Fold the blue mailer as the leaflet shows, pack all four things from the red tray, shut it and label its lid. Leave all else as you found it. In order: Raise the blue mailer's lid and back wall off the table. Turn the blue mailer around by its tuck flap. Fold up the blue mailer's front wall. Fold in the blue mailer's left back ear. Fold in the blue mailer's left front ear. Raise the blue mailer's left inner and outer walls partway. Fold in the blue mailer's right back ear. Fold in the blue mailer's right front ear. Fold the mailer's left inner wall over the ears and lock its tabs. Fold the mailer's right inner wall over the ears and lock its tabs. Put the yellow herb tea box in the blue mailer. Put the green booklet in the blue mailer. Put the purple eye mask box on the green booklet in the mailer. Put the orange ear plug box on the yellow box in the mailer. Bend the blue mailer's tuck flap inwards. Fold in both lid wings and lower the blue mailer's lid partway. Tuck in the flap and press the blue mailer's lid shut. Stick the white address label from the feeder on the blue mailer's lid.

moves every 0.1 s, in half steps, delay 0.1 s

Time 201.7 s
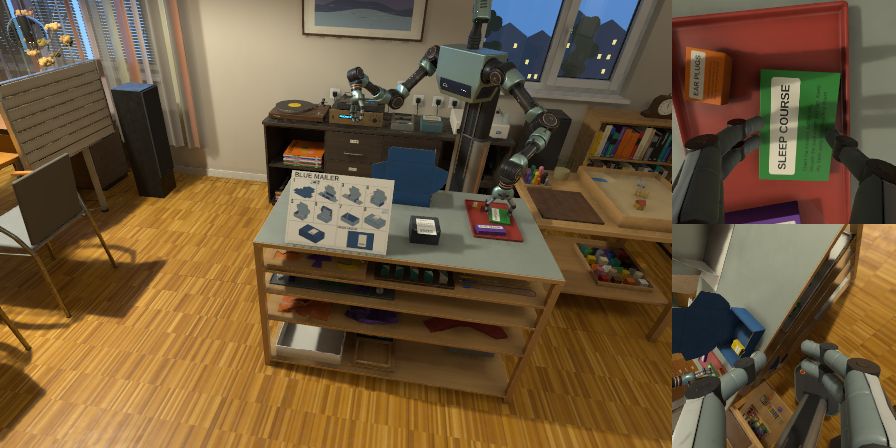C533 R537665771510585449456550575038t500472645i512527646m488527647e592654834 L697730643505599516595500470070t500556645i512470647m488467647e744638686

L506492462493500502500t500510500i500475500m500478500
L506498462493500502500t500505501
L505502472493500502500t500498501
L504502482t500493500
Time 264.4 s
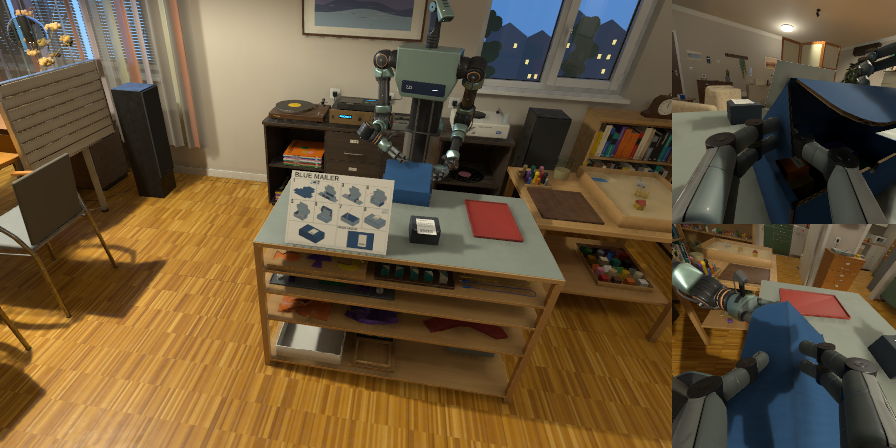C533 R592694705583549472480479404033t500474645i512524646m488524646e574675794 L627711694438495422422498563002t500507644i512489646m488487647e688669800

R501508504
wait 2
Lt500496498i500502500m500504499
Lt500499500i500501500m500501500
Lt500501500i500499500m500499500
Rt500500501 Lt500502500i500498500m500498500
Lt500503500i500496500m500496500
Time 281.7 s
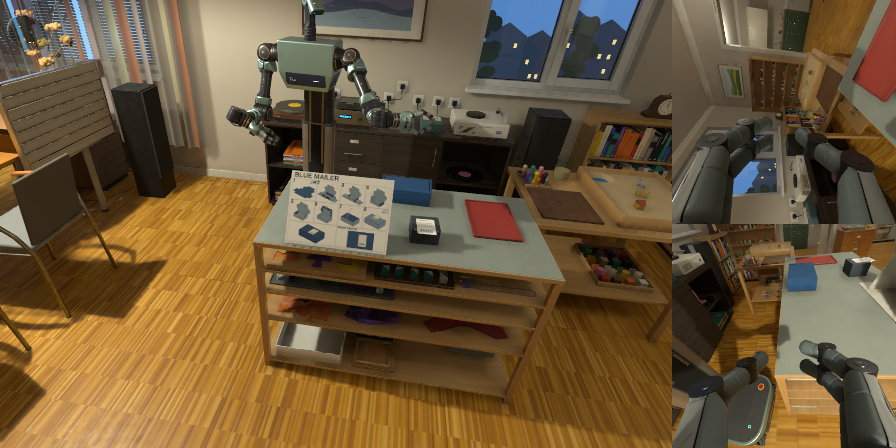C533 R421686737586550493490504401034t500474646i512525646m488525646e389675816 L600636672598511518490599495024t500521646i512480647m488480647e541645740

B513433505
B512436505
B511440505
B510443505
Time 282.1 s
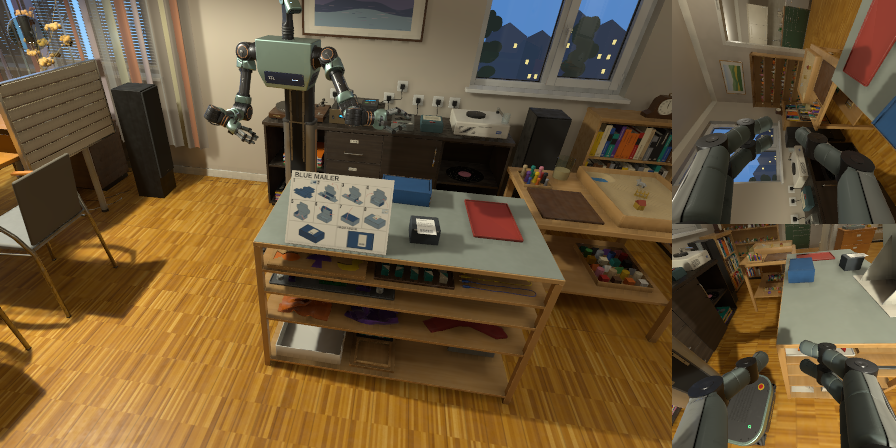C533 R397686739586550494491504400034t500474646i512525646m488525646e367675817 L577637676598511519490599495024t500521646i512480647m488480647e520645743

B510446504
B509449504
B508453504
B508456504
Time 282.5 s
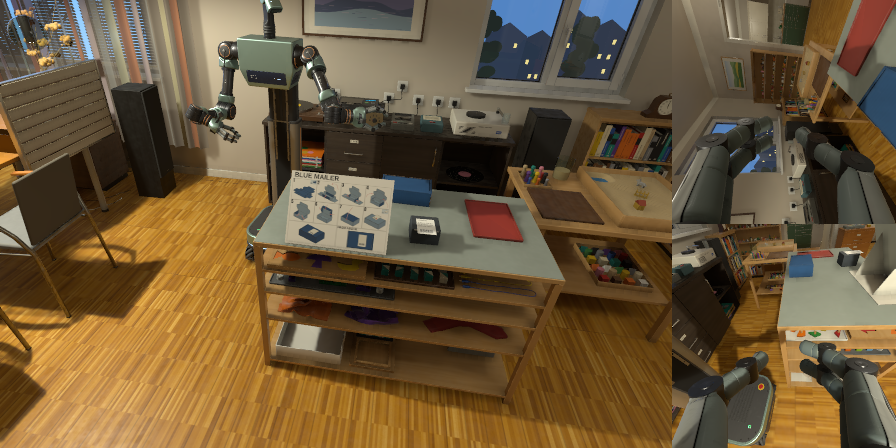C533 R372686741587550496493504400034t500474646i512525646m488525646e339675819 L553637681597511521490599495024t500521646i512480647m488480647e493645748

B508461503
B506466502
B505470502
B505474503
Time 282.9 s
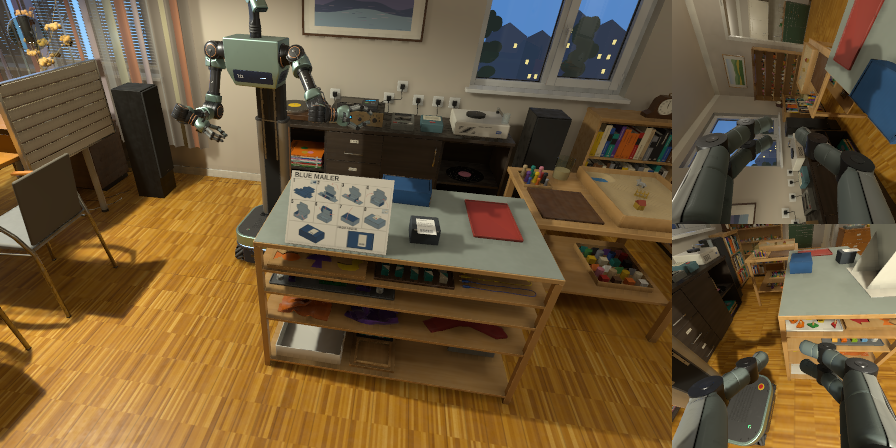C533 R357686742587550496494504400034t500474646i512525646m488525646e326675819 L539636683597510521490599495024t500521646i512480647m488480647e481645749

B504479502
B503484501
B502489501
B501494501
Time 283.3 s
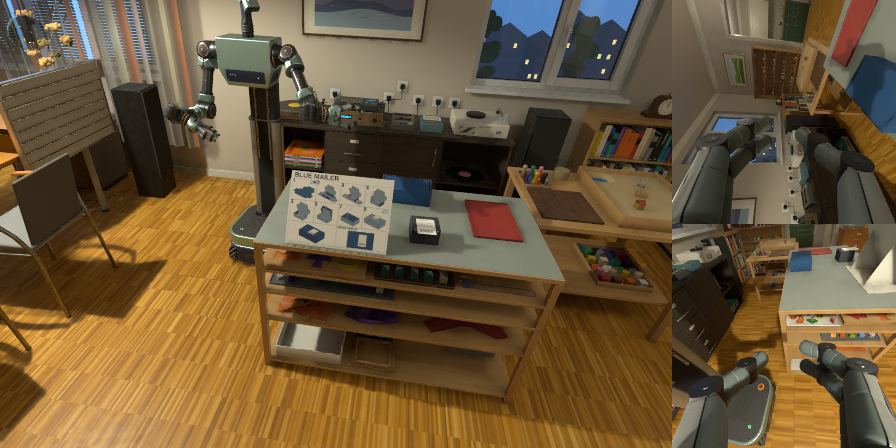C533 R348686742587550497494504400034t500474646i512525646m488525646e316675819 L530636685597510522490599495024t500521646i512480647m488480647e470645751

B501498500
B504499500
B509499501
B514498501
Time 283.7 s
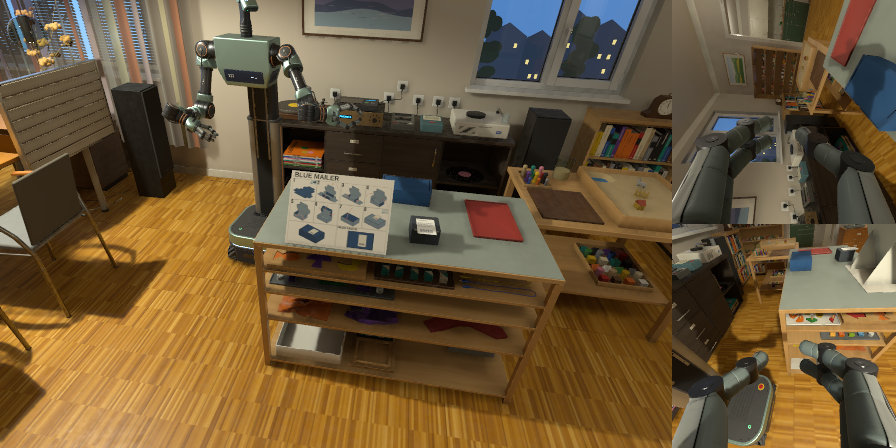C533 R347685742587550497494504400034t500474646i512525646m488525646e315675819 L529637685597511522490599495024t500521646i512480647m488480647e470645750

B519497501
B525496501
B529496502
B534495502
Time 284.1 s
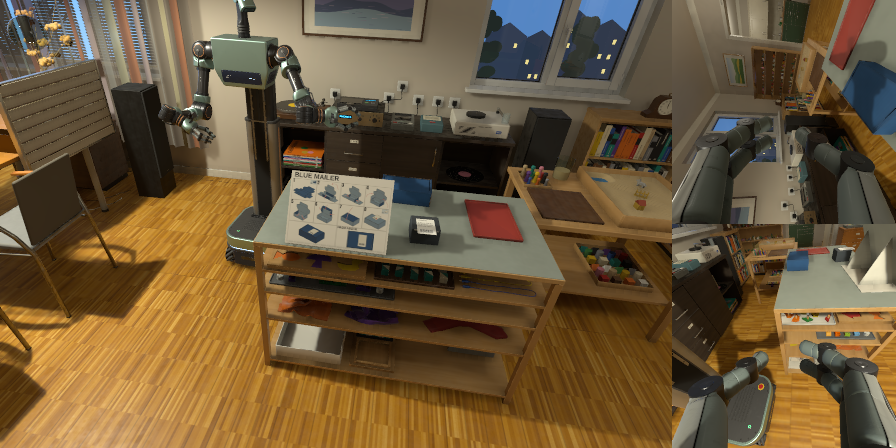C533 R344686734587550497495504400034t500474646i512525646m488525646e312675811 L526637678597511522490599495024t500521646i512480647m488480647e467645743

B538494503
B543493503
B546493503
B549493503
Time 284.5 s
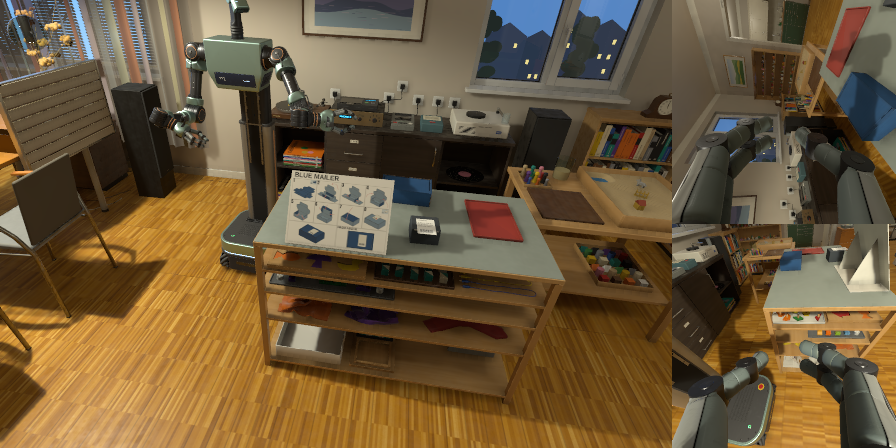C533 R339685719587550498495504400034t500474646i512525646m488525646e306675795 L522637664597511523490599495024t500521646i512480647m488480647e461645728

B554492503
B557492504
B559492504
B562491504
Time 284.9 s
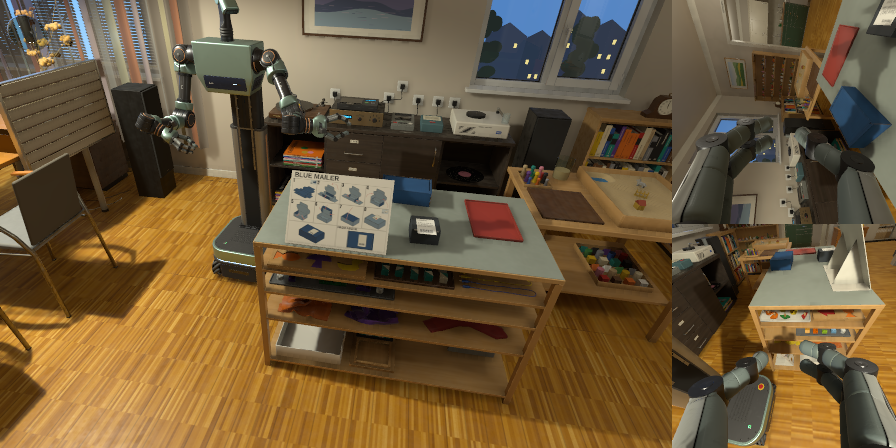C533 R330685694587550499497504400034t500474646i512525646m488525646e295675767 L514637641596511524490599495024t500521646i512480647m488480647e451645702

B562490504
B564490504
B567490504
B566491504
